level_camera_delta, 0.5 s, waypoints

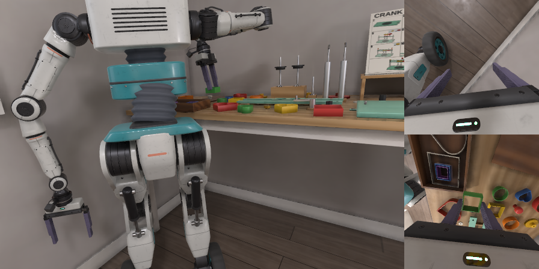R 51 68 1173, 19 98 -12, 56 0 83, 55. L -597 628 807, 0 100 0, -98 0 -20, 128. Base. Camera 988, -2 26 97, 100 7 0

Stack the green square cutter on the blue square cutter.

R409498458499500500495 B500500500
